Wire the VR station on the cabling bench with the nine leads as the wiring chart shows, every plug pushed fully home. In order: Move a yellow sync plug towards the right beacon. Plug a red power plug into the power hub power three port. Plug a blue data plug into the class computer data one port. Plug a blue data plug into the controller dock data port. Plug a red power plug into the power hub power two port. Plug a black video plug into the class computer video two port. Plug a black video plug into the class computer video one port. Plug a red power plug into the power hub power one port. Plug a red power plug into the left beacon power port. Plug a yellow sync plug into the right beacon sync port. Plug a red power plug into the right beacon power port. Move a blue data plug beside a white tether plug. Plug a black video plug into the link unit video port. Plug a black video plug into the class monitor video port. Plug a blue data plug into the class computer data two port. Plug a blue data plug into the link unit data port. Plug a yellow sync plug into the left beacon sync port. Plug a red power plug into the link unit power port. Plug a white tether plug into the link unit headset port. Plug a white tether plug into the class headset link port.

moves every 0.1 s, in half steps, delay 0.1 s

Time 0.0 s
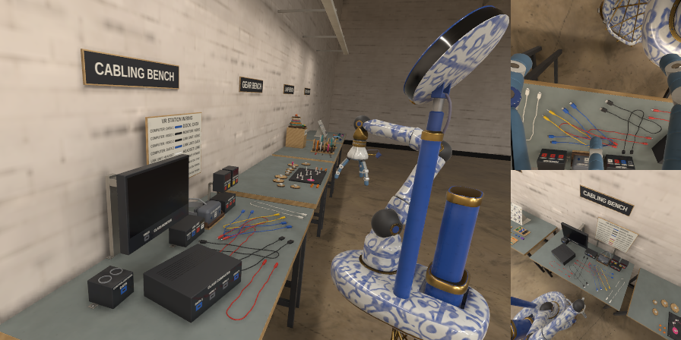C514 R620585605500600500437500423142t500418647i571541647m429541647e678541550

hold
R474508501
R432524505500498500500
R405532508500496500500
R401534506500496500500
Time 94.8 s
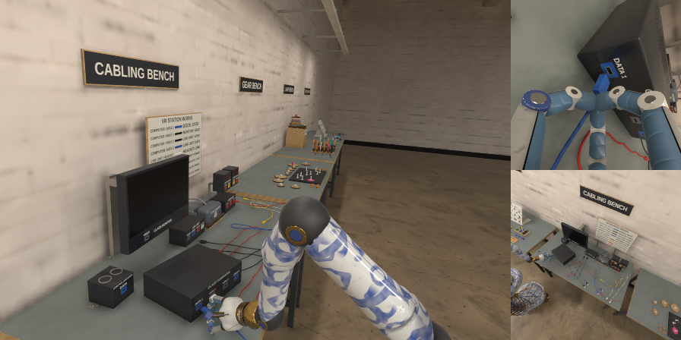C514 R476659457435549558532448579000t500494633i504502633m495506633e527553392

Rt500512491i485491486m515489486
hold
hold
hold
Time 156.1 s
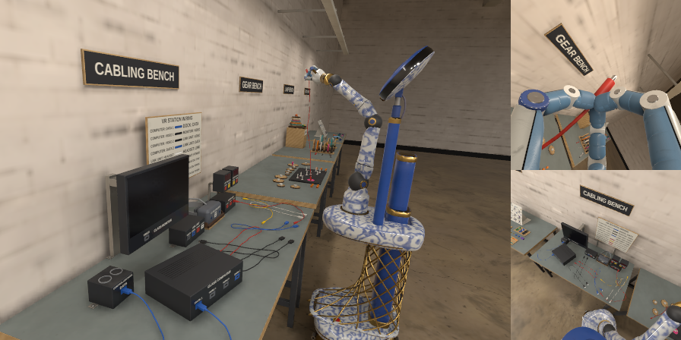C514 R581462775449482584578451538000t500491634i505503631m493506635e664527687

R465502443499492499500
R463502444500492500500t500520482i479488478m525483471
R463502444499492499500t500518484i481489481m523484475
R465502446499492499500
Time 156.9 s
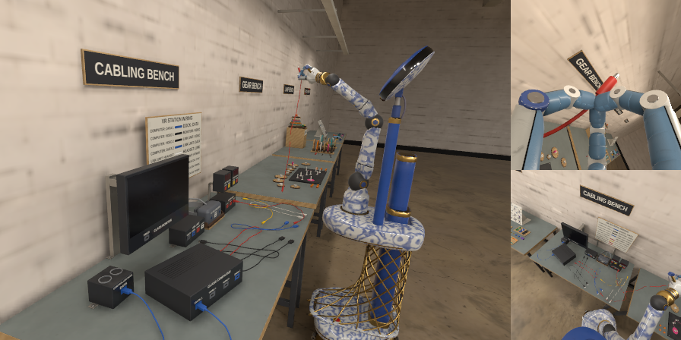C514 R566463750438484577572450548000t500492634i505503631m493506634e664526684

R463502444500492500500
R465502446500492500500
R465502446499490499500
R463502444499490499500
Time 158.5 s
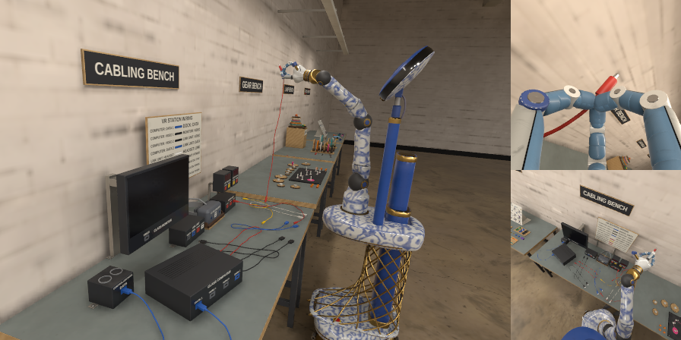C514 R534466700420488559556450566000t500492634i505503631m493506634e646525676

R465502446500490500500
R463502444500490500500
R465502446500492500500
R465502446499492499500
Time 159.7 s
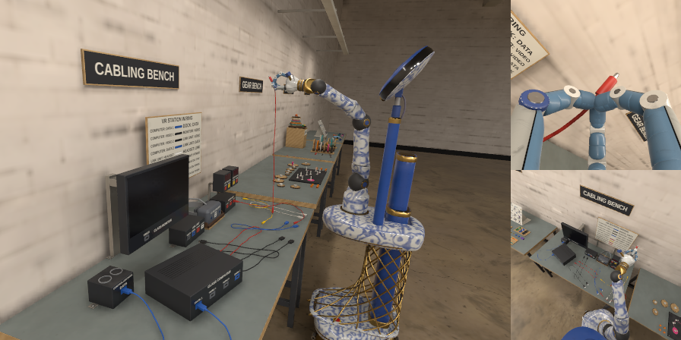C514 R523484683412496548543451575000t500492634i505503631m493506635e644526674

R546564572492498485500
R543562575492498485500
R534566574491498487500e556508533
R527570572491498487500
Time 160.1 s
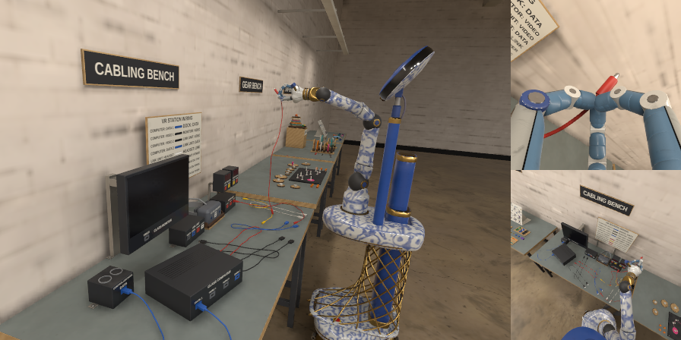C514 R534500701412508546537451579000t500492634i505503631m493506635e664526684

R513574572492498485500
R499576571494498487500
R479578567492498488500
R466578560491498487500
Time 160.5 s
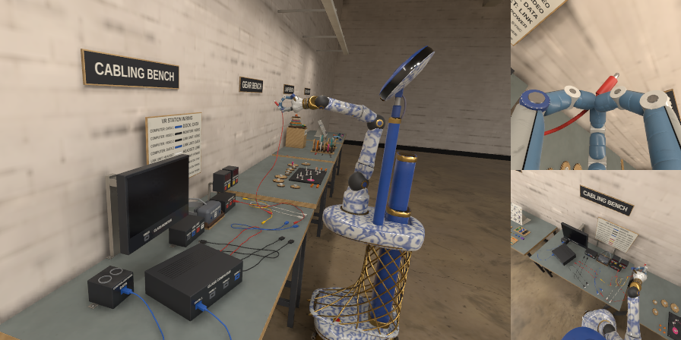C514 R534515715412517544532452582000t500492634i505503631m493506635e668527687

R455580546492498488500
R450582528494498487500
R446586508494498487500
R444588491493498490500
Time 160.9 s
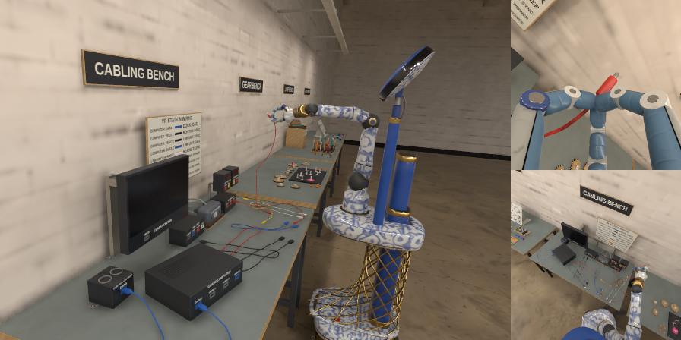C514 R523536723414529541525454585000t500492634i505503631m494506635e657526685

R449590479493498490500
R459590472493498490500
R466590466494498487500
R471590459494498487500t500522479i476486472m527482466
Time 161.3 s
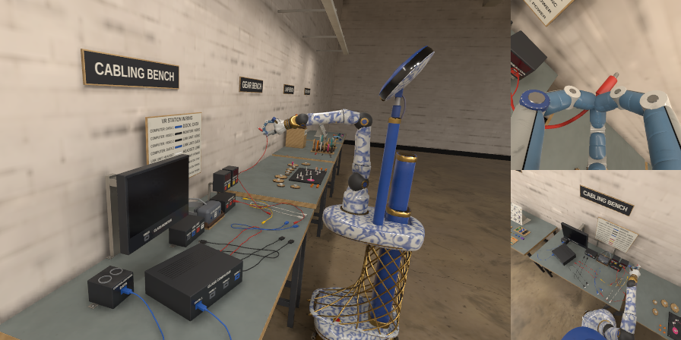C514 R514554718415536539521456587000t500492634i505503631m494506635e648525681

R476592455493498490500t500520481i478487476m526483470
R480594454493498490500t500518485i480489481m523484476
R483592454494496487500
R483592451494496487500
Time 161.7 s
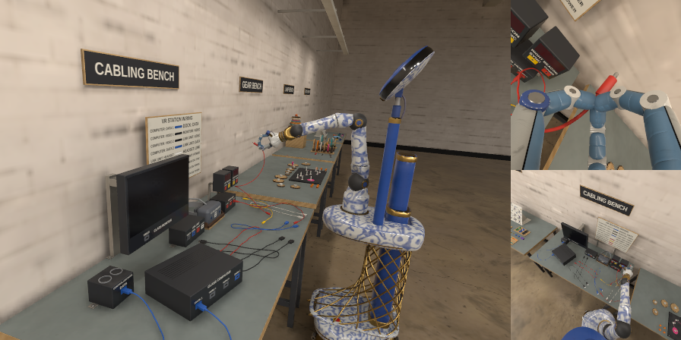C514 R509575709418545536516459590000t500492634i505503632m494506635e639526677

R483592451492498488500t500519483i479488478m524484473
R485586457493498490500t500518484i480489480m523484475
R492552473t500519483i479488478m524484473
Rt500518484i480489480m523484475
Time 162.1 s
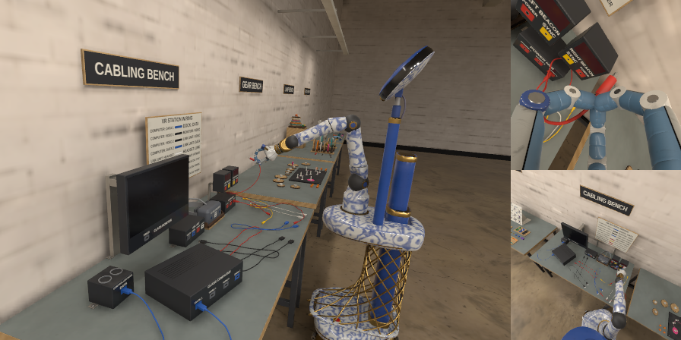C514 R505594699422553532512462592000t500492634i505503632m494506635e630528671

R503502500499500499500
hold
hold
R488538484497498494500
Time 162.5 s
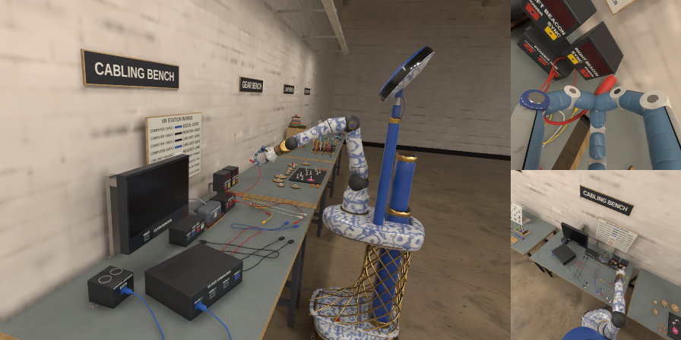C514 R505595698422554532511462592000t500492634i505503632m494506635e629529670

R476578468496498490500
R468596464495498488500e434530460
R470596470493498490500t500520482i478487477m525483471
R480596480493498490500t500522479i476486473m527482467
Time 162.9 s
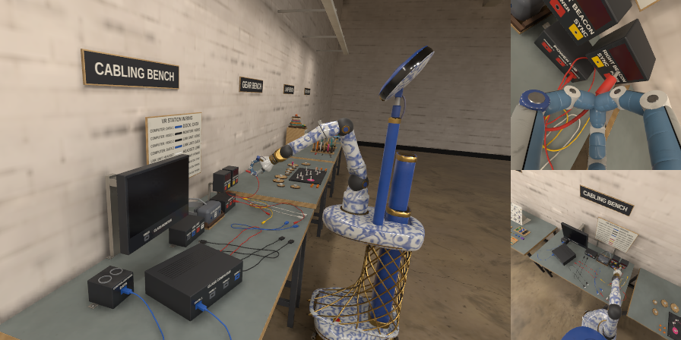C514 R500612692426561529508464593000t500492634i505503632m494506635e619533665

R488602484494498487500t500524477i474485469m529481463
R495602486494496487500
R499604487493496490500
R498604491493498490500
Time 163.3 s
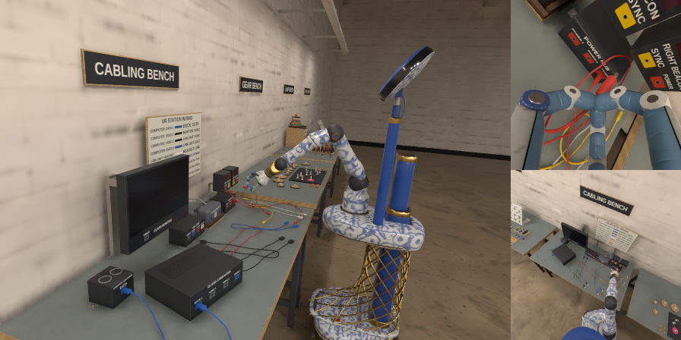C514 R498634688431568525503468595000t500492634i505503632m494506635e606541660

R490600495495498488500
R474584504495498488500
R460562509495498491500
R460534515
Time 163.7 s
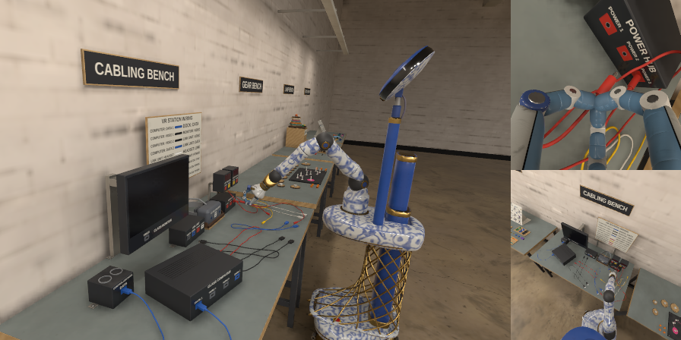C514 R494655688437575522499471596000t500492634i505503632m494506635e593552658

R467516514e476520545
R481504506e487510525
Rt500522479i475486472m527481466e497502508
Rt500519483i479488478m524483473e500500500
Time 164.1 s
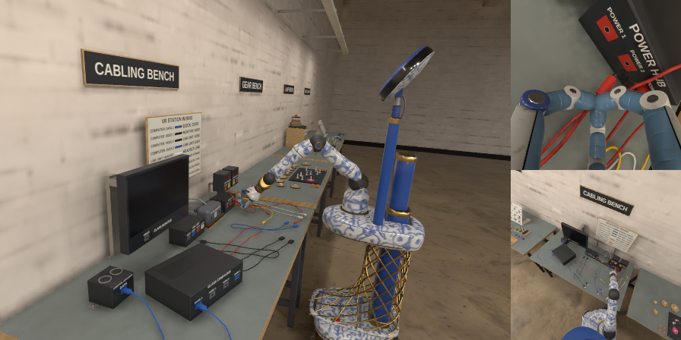C514 R488659690438576521499472596000t500492634i505503632m494506635e587557669

Rt500518484i480488480m523484475e500500497
Re500500497
Re500500500
Re500500500
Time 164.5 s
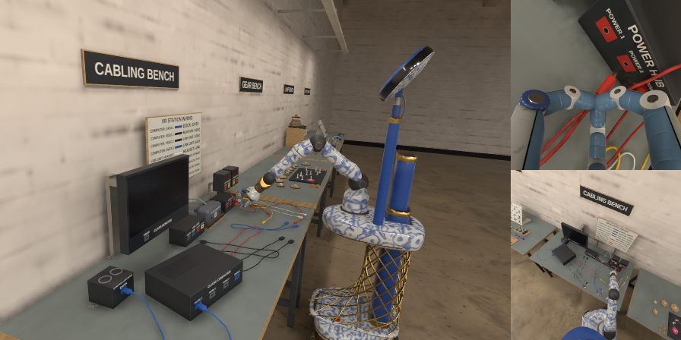C514 R488659690438576521498472596000t500492634i505503632m494506635e587557669

Re500500500
R500500500499500499500e500500500
hold
R494502505494506500500
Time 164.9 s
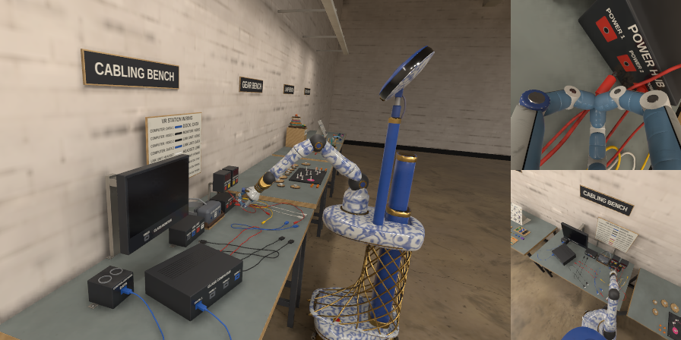C514 R488659690438576520498473596000t500492634i505503632m494506635e587557669

R487504509490512501500
R485504508492508500500
R487500506
R493500504500500500500
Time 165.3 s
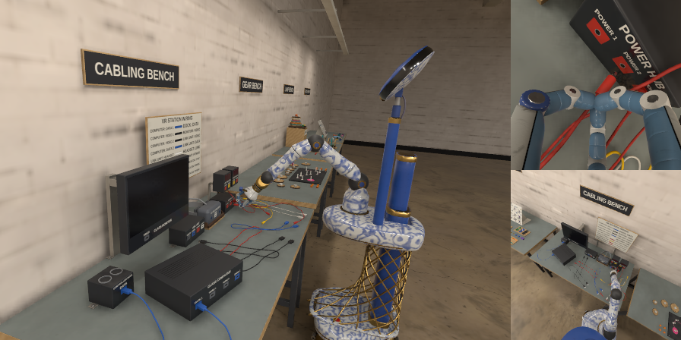C514 R485660691440577520504478597000t500492634i505503632m494506635e585558674

hold
hold
hold
R496498504
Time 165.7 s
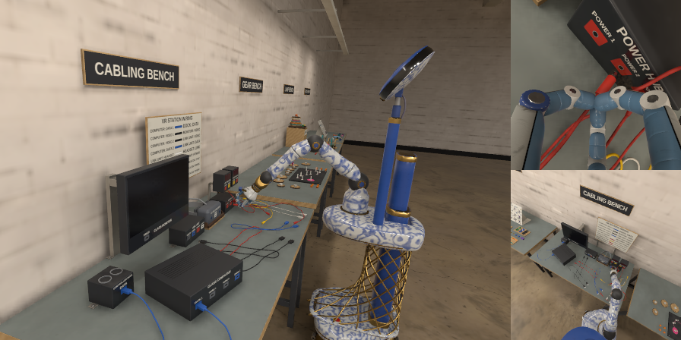C514 R485660691440577520504478597000t500492634i505503632m494506635e585558675

R490498504501500501500
R488498505
R488498505
R491500505
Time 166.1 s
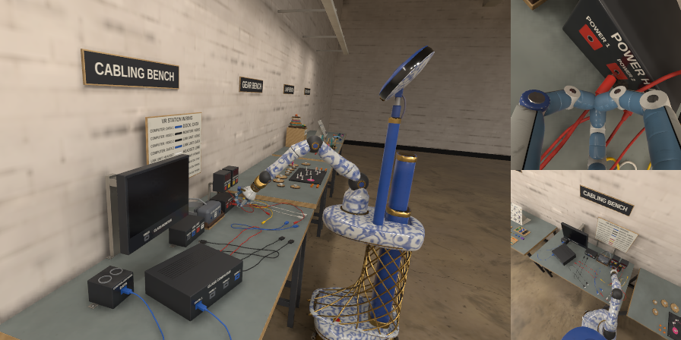C514 R483659692439577520504477597000t500492634i505503632m494506635e584559676

R490500504t500519483i479488478m524484473
Rt500521481i477487475m526482469
Rt500523478i475486471m528481465
Rt500524477i474485469m529481463
hold
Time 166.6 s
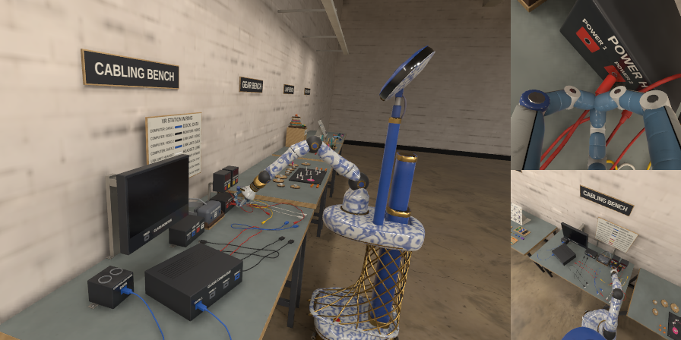C514 R482659692439577520504477597000t500492634i505503632m494506635e584560677

R494500503
R491500505
R488500508
R484500509
R483500508
R484500506
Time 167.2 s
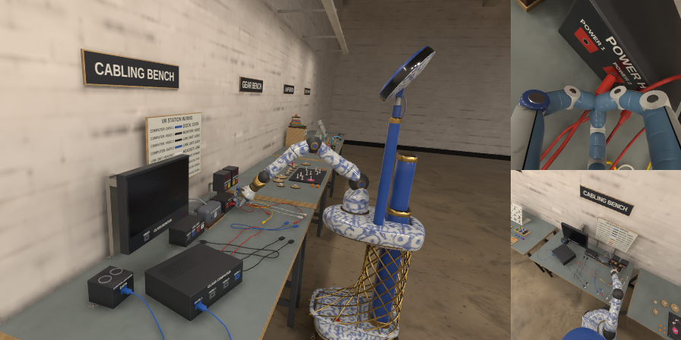C514 R481659693439577520504477597000t500492634i505503632m494506635e583561679

hold
hold
R497500503
R503498500
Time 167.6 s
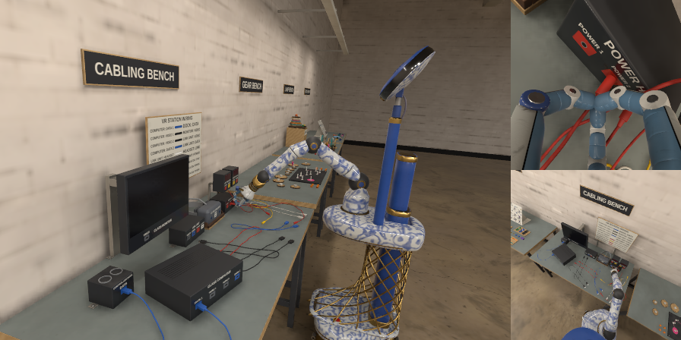C514 R481659693439577520504477597000t500492634i505503632m494506635e583561679

R506498500
Rt500523479i475486472m527481466
Rt500520483i478488478m524483472
Rt500521481i477487475m526482469
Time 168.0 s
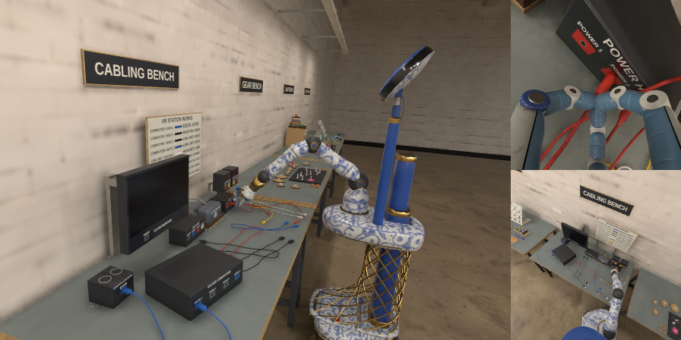C514 R481659693439577520504477597000t500492634i505503632m494506635e583560678

R501500499t500522480i476486474m527482468
R499500501t500515486i483490482m519486477
R496500501t500500495i498499495m503495491
Rt500489499i510506500m491503497
R501494499t500488500i513508501m488504498
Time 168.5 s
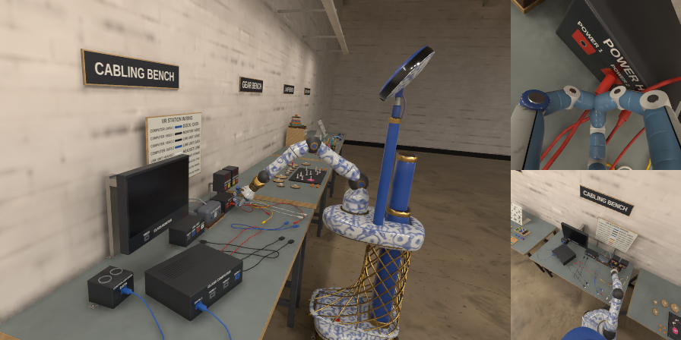C514 R481659693439577520504477597000t500491633i505503631m494506634e583561679

R516476494t500489501i511507503m489505501
R532460490t500496500m495503501
R543454485m499501501
R546456483t500501500
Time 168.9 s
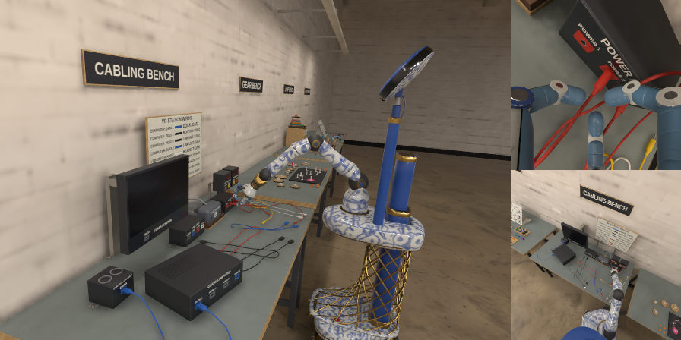C514 R484654692439576520504477597024t500479633i517510632m483510632e587556678

R543474485
R536492489
R520500493
hold
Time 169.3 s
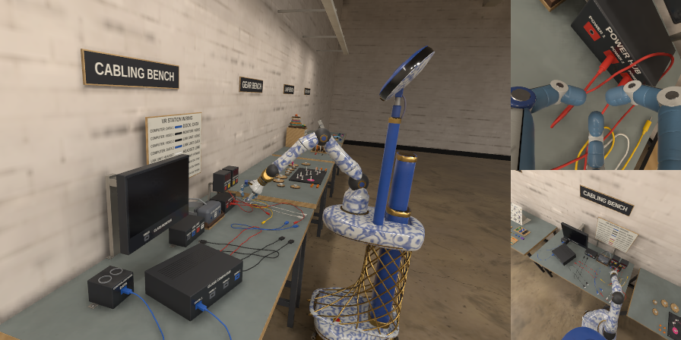C514 R493648689439576520504477597024t500480633i517510632m483510633e594548673

hold
hold
hold
B500503500
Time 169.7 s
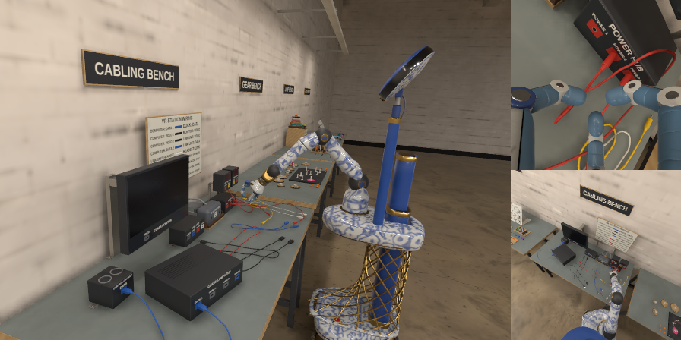C514 R494648689439577520504477597024t500480633i517510632m483510633e594548674

B500508500
B500514500
B500519500
B500524500
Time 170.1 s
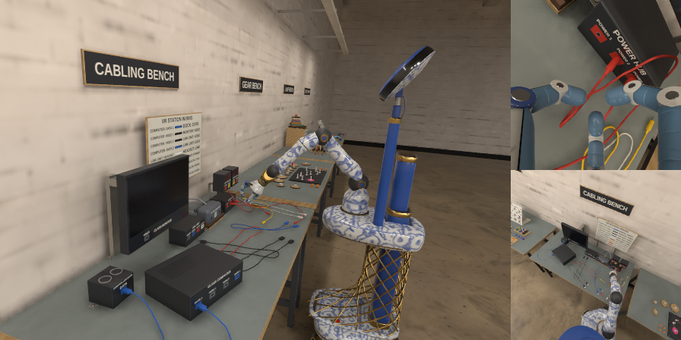C514 R493648685439577520504477597024t500480633i517510632m483510633e593548670

B500529500
B500534500
B500539500
B500542500
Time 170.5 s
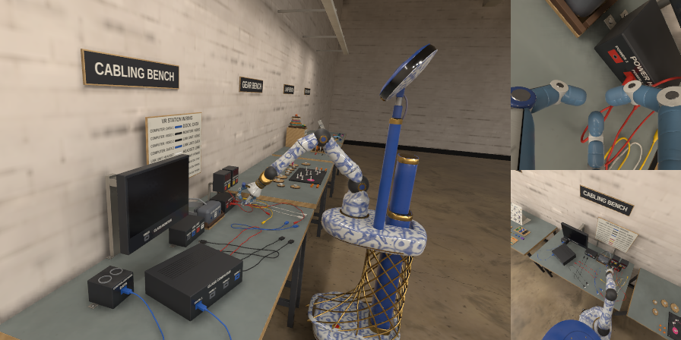C514 R489648674439577520504477597024t500480633i517510632m483510633e589548659

B500546500
B500548500
B500550500
B500552500
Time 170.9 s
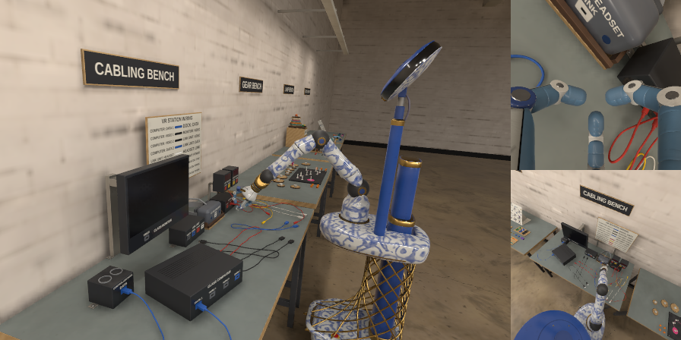C514 R482648655439577520504477597024t500480633i517510632m483510633e583548640

B500553500
B500553500
B500553500
B500551500
